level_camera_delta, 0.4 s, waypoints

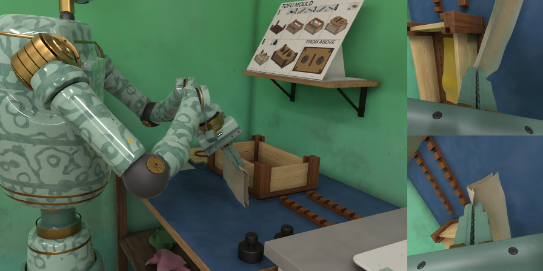R 103 321 1014, 57 82 8, -81 57 -12, 2. L 70 318 1208, 57 82 8, -81 58 -13, 2. Base. Camera 1307, 1 23 97, 100 -2 0

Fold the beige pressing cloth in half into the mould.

R498496507500503500499 L505498508500503500500 B500500500
